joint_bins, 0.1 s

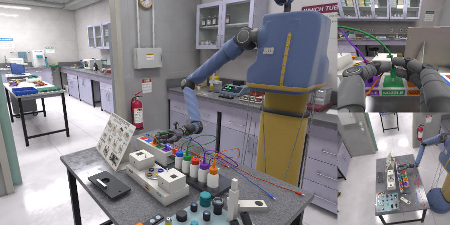R joints 13 53 -66 100 61 -21 138, 753 -432 149, 99 -14 -6, -14 -99 -6, 3, tips 0 -16 159, 15 5 160, -15 14 161. Torso joints 918. Base. Camera 1669 499 690, -71 -65 -27, -68 74 -1

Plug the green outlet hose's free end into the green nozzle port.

128 128 128 128 128 128 128 0 128 128 128 128 128 128 128 128 128 128 128 128 128
